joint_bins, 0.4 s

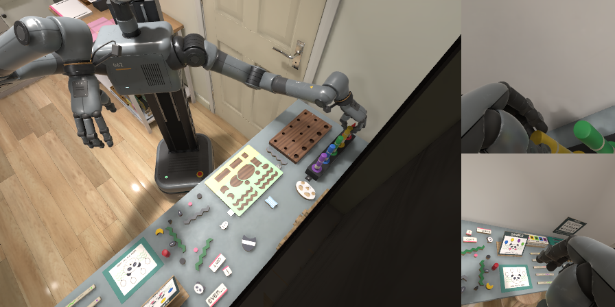R joints 109 52 -58 91 -97 100 -118, 498 2 462, 0 0 -100, 100 0 0, 96, tips 17 -13 122, 29 106 123, 6 107 125, -18 107 121. L joints -1 56 41 76 27 -72 18, 362 830 161, 0 11 -99, -54 -84 -9, 13, tips 16 -34 123, 25 -62 124, 6 -64 125, -14 -43 57. Torso joints 628. Base. Camera 935 311 967, -53 2 -85, 8 100 -3

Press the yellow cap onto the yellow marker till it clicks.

128 129 128 129 128 128 128 255 128 128 128 128 128 128 128 128 128 128 128 128 127 124 127 127 126 132 129 0 125 147 136 129 118 131 128 118 132 128 128 128 128 128 128 128
